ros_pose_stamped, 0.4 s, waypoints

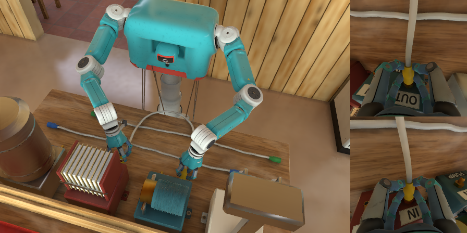R 624 -37 71, 24 30 -92, 67 64 38, 24, tips 0 -15 121, 17 0 122, 0 22 123, -21 0 123. L 622 228 70, 22 -19 -96, -67 68 -29, 24, tips 0 15 122, 17 0 121, 0 -22 123, -21 0 122. Base. Camera 1088 268 1011, -61 -13 -78, -26 96 5
right_pose: {position: {x: 0.6239, y: -0.0365, z: 0.0706}, orientation: {x: 0.380, y: 0.904, z: 0.187, w: 0.053}}
right_gripper: {position: 0.0241}
right_thumb: {thumb_x: 0.0000, thumb_y: -0.0150, thumb_z: 0.1209}
right_index: {index_x: 0.0172, index_y: 0.0000, index_z: 0.1215}
right_middle: {middle_x: 0.0000, middle_y: 0.0224, middle_z: 0.1232}
right_ring: {ring_x: -0.0209, ring_y: 0.0000, ring_z: 0.1226}
left_pose: {position: {x: 0.6224, y: 0.2281, z: 0.0695}, orientation: {x: -0.378, y: 0.914, z: -0.132, w: 0.065}}
left_gripper: {position: 0.0236}
left_thumb: {thumb_x: 0.0000, thumb_y: 0.0152, thumb_z: 0.1216}
left_index: {index_x: 0.0171, index_y: 0.0000, index_z: 0.1215}
left_middle: {middle_x: 0.0000, middle_y: -0.0217, middle_z: 0.1231}
left_ring: {ring_x: -0.0207, ring_y: 0.0000, ring_z: 0.1222}
base: {forward: 0.0000, left: 0.0000, turn_left: 0.000}

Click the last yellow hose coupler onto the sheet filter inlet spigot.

right_pose: {position: {x: 0.6384, y: -0.0367, z: 0.0706}, orientation: {x: 0.381, y: 0.904, z: 0.188, w: 0.055}}
right_gripper: {position: 0.0095}
right_thumb: {thumb_x: 0.0000, thumb_y: 0.0188, thumb_z: 0.0889}
right_index: {index_x: -0.0277, index_y: 0.0000, index_z: 0.0684}
right_middle: {middle_x: 0.0000, middle_y: -0.0265, middle_z: 0.0663}
right_ring: {ring_x: 0.0268, ring_y: 0.0000, ring_z: 0.0678}
left_pose: {position: {x: 0.6369, y: 0.2279, z: 0.0695}, orientation: {x: -0.382, y: 0.912, z: -0.135, w: 0.065}}
left_gripper: {position: 0.0089}
left_thumb: {thumb_x: 0.0000, thumb_y: -0.0198, thumb_z: 0.0886}
left_index: {index_x: -0.0277, index_y: 0.0000, index_z: 0.0698}
left_middle: {middle_x: 0.0000, middle_y: 0.0270, middle_z: 0.0672}
left_ring: {ring_x: 0.0271, ring_y: 0.0000, ring_z: 0.0694}
